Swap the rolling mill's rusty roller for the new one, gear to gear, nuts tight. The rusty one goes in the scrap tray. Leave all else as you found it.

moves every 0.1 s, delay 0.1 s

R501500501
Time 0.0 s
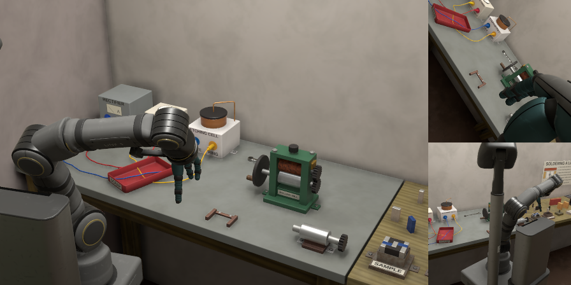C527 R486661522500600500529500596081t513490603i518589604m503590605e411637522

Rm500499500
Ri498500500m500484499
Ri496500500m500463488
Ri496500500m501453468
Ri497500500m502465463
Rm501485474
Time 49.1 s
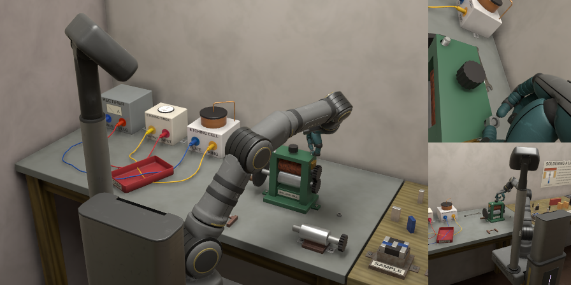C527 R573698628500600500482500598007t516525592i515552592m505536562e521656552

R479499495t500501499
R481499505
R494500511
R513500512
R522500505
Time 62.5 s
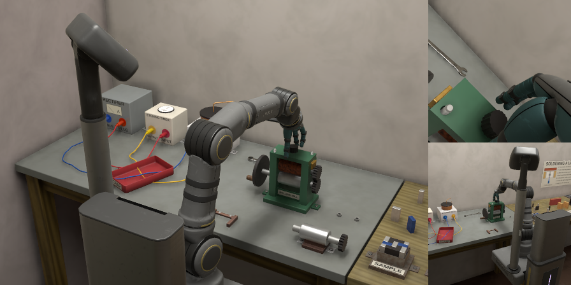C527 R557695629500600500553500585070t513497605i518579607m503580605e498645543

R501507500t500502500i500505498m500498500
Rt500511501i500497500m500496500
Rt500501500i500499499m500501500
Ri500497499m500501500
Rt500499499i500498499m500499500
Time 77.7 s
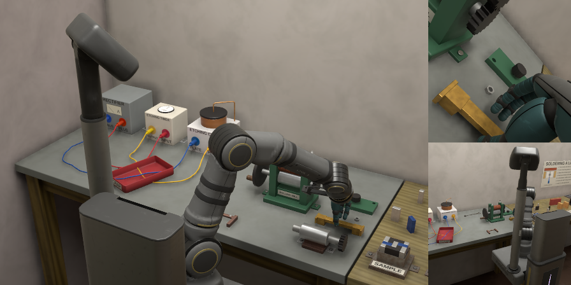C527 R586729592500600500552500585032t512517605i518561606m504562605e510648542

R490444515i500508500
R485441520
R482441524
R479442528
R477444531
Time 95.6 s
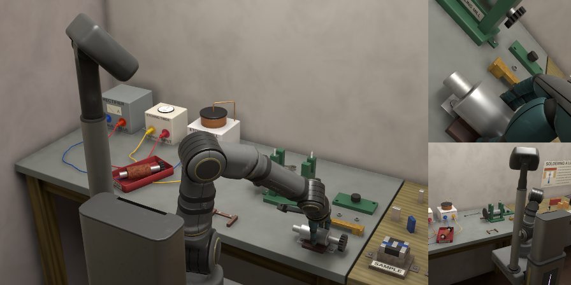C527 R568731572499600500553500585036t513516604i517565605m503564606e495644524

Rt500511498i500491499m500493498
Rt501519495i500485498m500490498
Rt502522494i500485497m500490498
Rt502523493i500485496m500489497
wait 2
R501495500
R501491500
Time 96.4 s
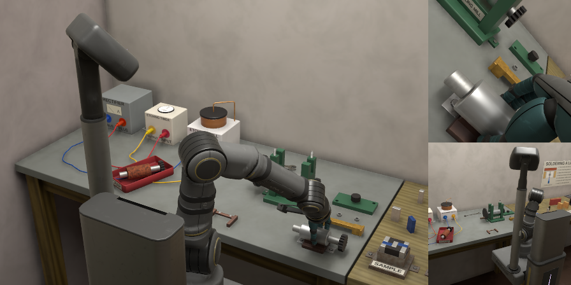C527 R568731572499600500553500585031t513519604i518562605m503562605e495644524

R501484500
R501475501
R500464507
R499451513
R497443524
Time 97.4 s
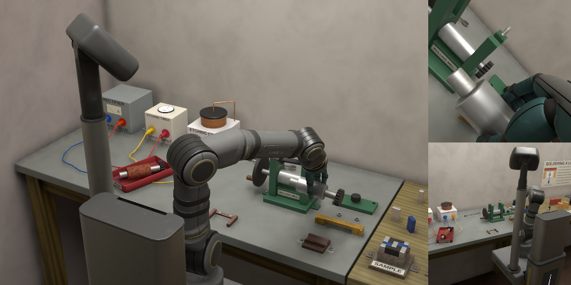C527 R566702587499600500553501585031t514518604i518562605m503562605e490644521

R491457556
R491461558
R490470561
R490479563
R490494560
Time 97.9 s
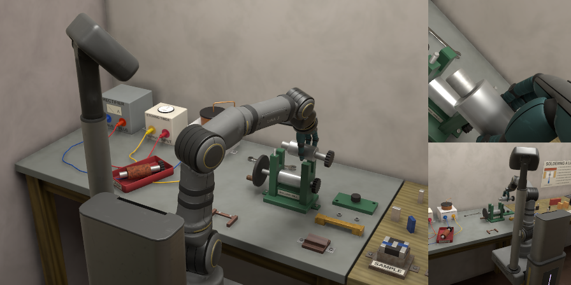C527 R562687611499600500552501585031t514518604i518562605m503562605e493644533

R491506553
R494518536
R497523518501500500500
R500518505
hold
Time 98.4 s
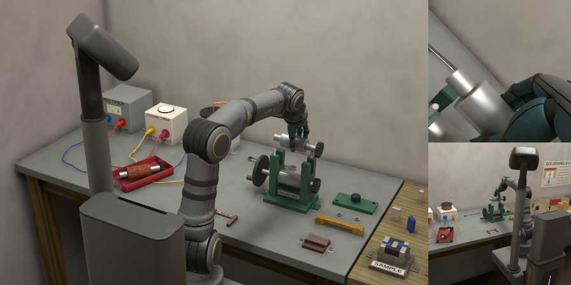C527 R560691628499600500552501585031t514518604i518562605m503562605e497645545

hold
hold
R500497499
hold
R500500499499499499500
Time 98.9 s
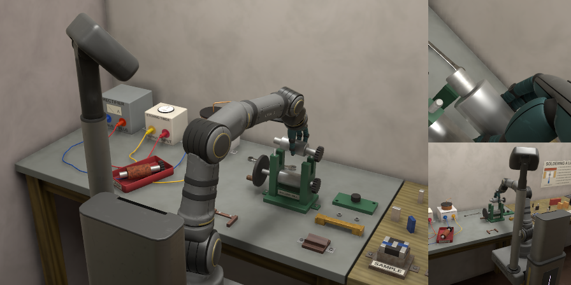C527 R560694628499600501552500585031t514518604i518562605m503562605e497645545

R499505500497498496500
R499509500497498495500
R499510500
R499511499
R500515499500500499500
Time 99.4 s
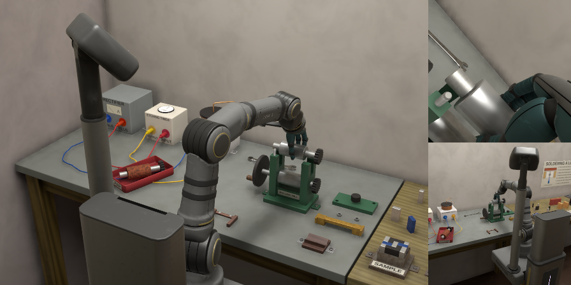C527 R559698628503600498551500586031t514518604i518562605m503562605e497645545

R500521499
R500526499t500523493i499486497m501490498
R500525499
R500519499
R501511500
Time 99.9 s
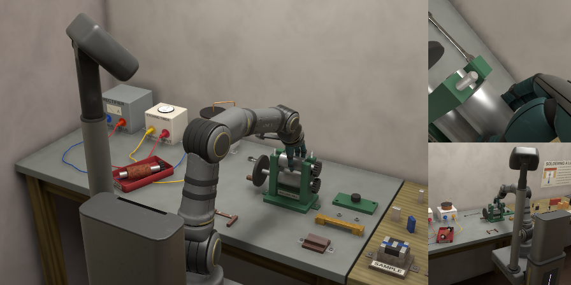C527 R559708628504600498551500586032t514518604i517562605m504562606e497645546

hold
R500499500
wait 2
R500500499t500512498i500493499m500495499
Rt500499500i500499500m500499500
Ri500501500m500501500
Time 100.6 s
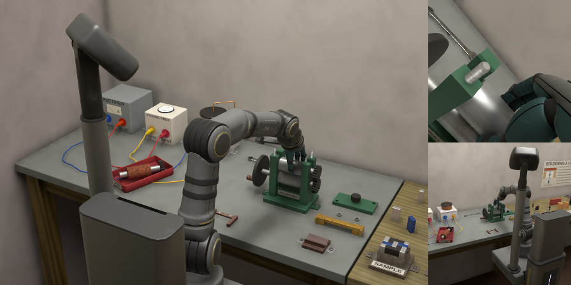C527 R559711628504600498551500586032t513517605i517562605m503562606e497646547

Rt500499500i500502500m500502500
Rt500499500i500502500m500502500
Rt500498500i500502500m500503500
Rt500492499i500508500m500507499
Rt499490500i500510500m500509499
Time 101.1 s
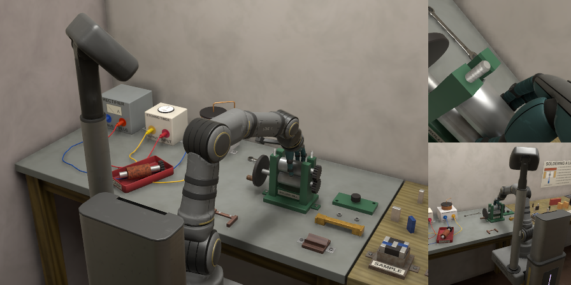C527 R559711627504600498551500586038t514515605i517565605m503565606e497645546

Rt499493500i500506500
Rm500503500
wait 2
R501495500
R501487500
R501475500
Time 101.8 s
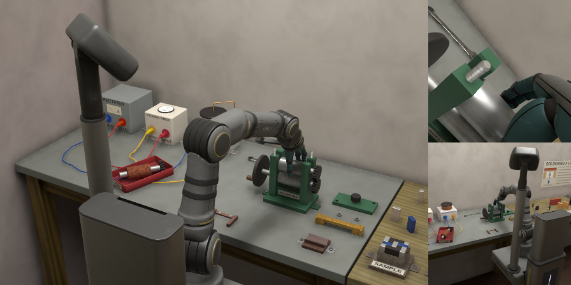C527 R559711627504600498551500586055t513506605i517573605m503573606e497646546

R500464501
R500457500
R501453500
R506456493t500506500i500495500m500494500
R516463481t500511500i500489500m500489500
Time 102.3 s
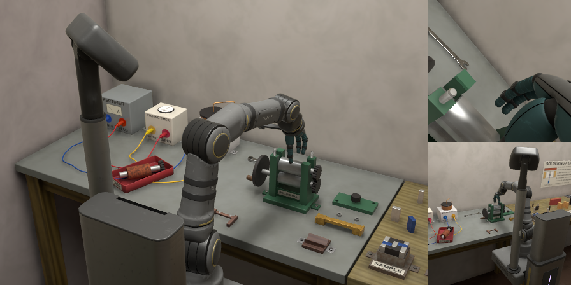C527 R559697627504600498551500586055t513506605i517573605m503573606e496645545

R526473468500500501500t500501500i500498500m500497500
R533484458t500507499i500496499m500498499
R536500454t500501500i500497500m500497500
R536519454501500501500t500504500i500495500m500495500
R533536457t500501500i500498500m500498500
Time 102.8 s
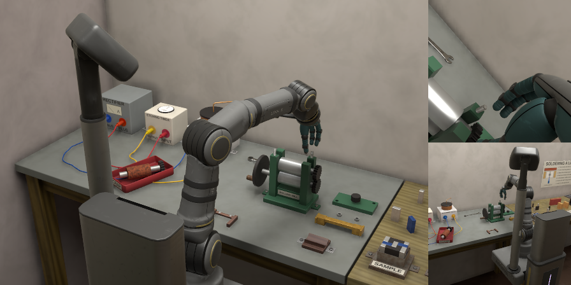C527 R567687617503600498551500586040t513514604i517566605m503566605e497645541

R531549460501500502500t501510498i500494499m500497499
R528556464t500501500i500498500m500498500
R526561468t500503500i500498500m500498500
R522562472500500501500t500511498i500493499m500495499
R518561476501500501500t500499500i500501500m500499500
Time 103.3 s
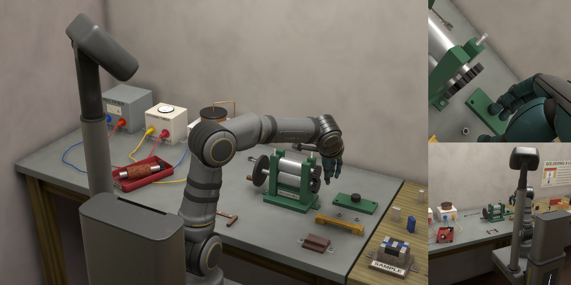C527 R581705599501600499550500586029t513519604i517560605m503561605e501645542

R513554482
R509544489m500502501
R505530494t500497501
Rm500501500
hold
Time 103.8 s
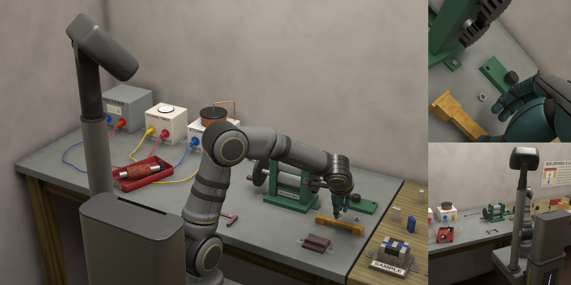C527 R586726592500600500551500586030t513518604i517561605m503560606e507648546

R500501500
hold
hold
R500505500
R500511499500501501500
R500515499
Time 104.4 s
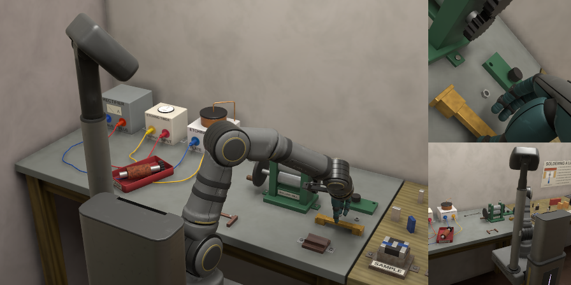C527 R586728592500600500550500586030t513518605i517561605m503561605e508648547

R500514499
R500510500
R500506500
hold
hold
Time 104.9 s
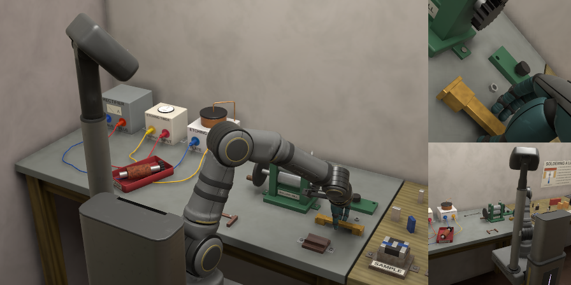C527 R586733592499600500551500586030t513518605i517561605m503561605e510649548

hold
Rt500504500i500498501m500497500
Rt500506500i500496501m500495500
Rt500506500i500495500m500495500
Rt500505500i500493500m500495500
Rt500505500i500493500m500495500
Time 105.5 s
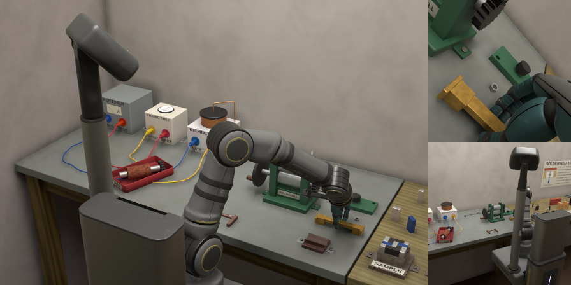C527 R586733592499600500551500586020t513523605i517556606m503556605e510649548

Rt500505500i500494500m500495500
Rt500505500i500498500m500494500
Rt500503499i500496499m500499499
Rt500508497i500493497m500498498
Rt501513496i500490497m500497498
Rt501515495i500490497m500496498
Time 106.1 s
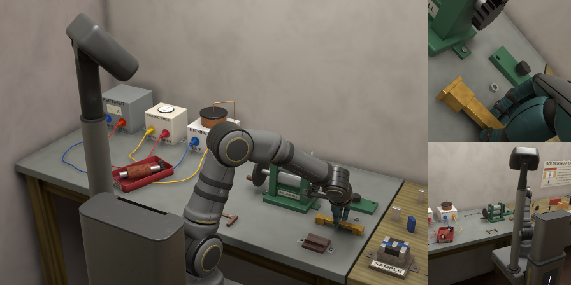C527 R586733592499600500551500586013t513526605i517551606m503552606e510649548

Rm500496498
hold
hold
R501496501
R501491501
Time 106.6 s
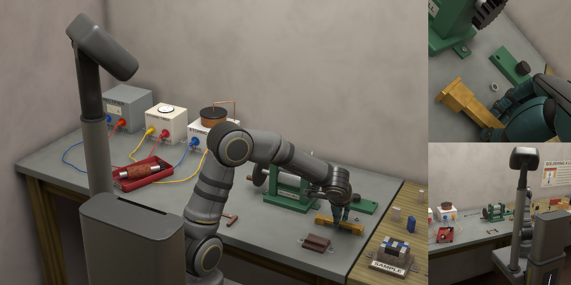C527 R586733592499600500551500586011t513527605i518550606m503552605e510649548

R500481500
R500470500
R499454501
R499442502
R498432504
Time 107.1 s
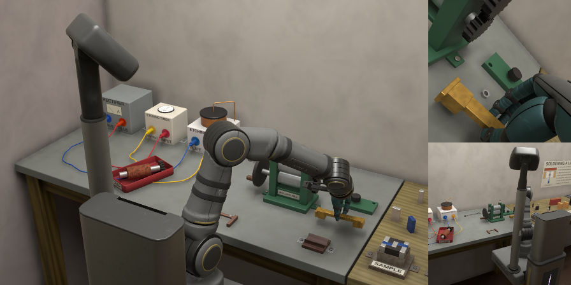C527 R586727592499600500551500586011t513527604i518551606m503552605e507647546

R496428506
R492427511
R487429517
R478437528501501500500
R471448538
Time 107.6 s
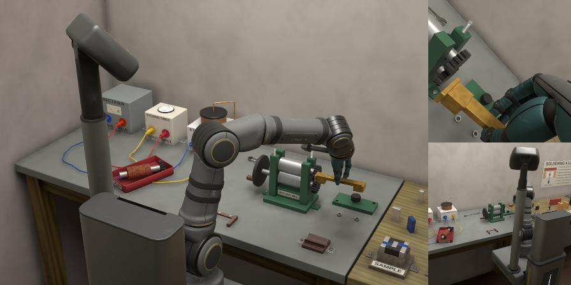C527 R584700594499600500551500586011t513527604i518551606m503552605e501645541

R463463548
R459477554t503514495i499490496
R456491557
R456502556
R461512550
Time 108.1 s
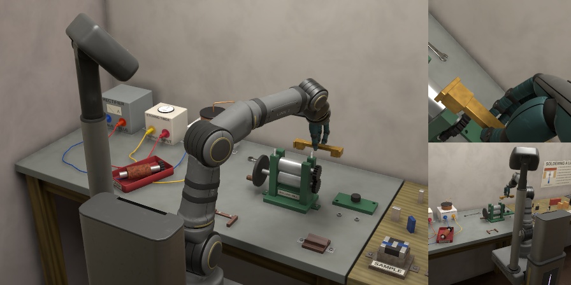C527 R570682613500600501552500585011t513527604i518551606m503552605e498645541

R468518540
R480521525
R490520512
R498514504
hold
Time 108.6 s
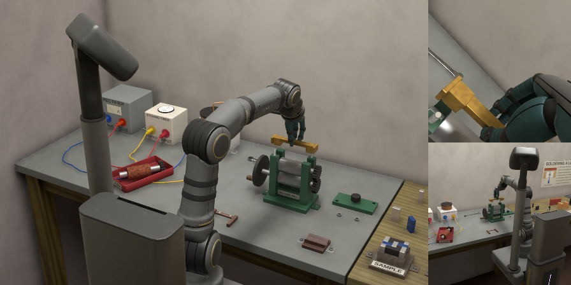C527 R557689629499600501552500585011t514528604i518551606m503552605e497645544

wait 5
R501498499
hold
hold
R500502499499501500500
R500506499498501501500
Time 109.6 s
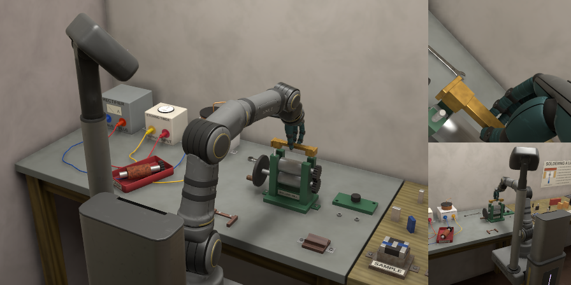C527 R558691629499600501552499585011t514528604i518551606m503552605e497645544

R500509500
R501510500498500501500
R501509500
R501509500
R500512500
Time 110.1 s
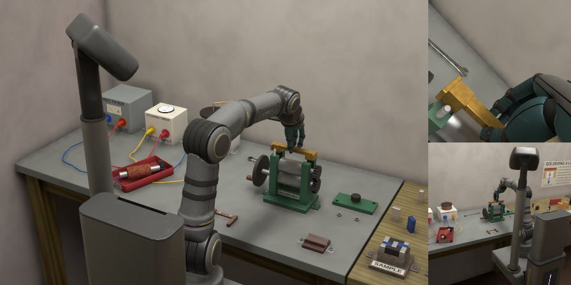C527 R558695629499600499553502585011t514528604i518551606m503552605e497645545

R500515500
R500515500
R500513499t501513496i499489496m501496499
hold
hold
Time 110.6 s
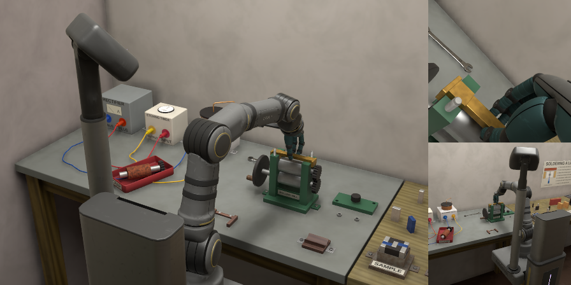C527 R557700629498600498553502585011t514528604i518551606m503552605e497645546

hold
hold
R501500500t500510497i499491497m500497499
Rt500504499i500497499m500499500
Rt500499500i500501500m500501500
Rt500499500i500501500
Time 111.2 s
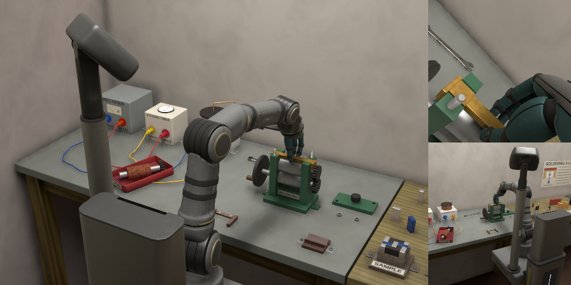C527 R558701629499600499552502585012t514527605i518551606m504552605e497645546

Rt500498500i500502500m500502500
Rt500498500i500502500m500503500
Rt500495500i500506500m500506500
Rt500493500i500508500m500506500
Ri499506500
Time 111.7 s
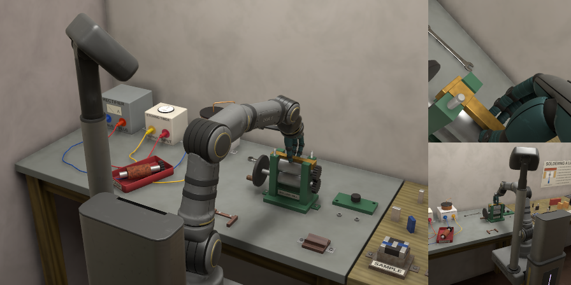C527 R558701629499600498552502585020t513524605i518555606m504556606e497645546

Rt499497500
Rm499501500
hold
R500498500
R500492500
R500484500
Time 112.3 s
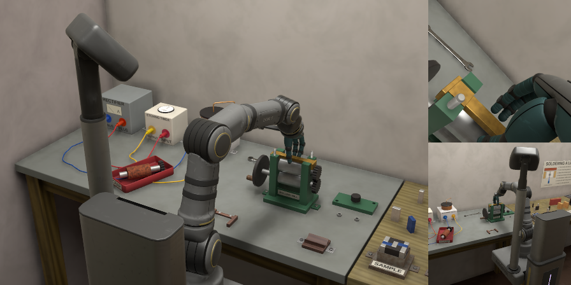C527 R558701629499600498552502585030t513518605i517561606m503561606e497645546

R501474500
R503466499t500498500i500501500m500502500
R514465497t500493500i500507500m500507500
R529469495t500487500i500512500m500512500
R547478493t500484500i500516500m500516500
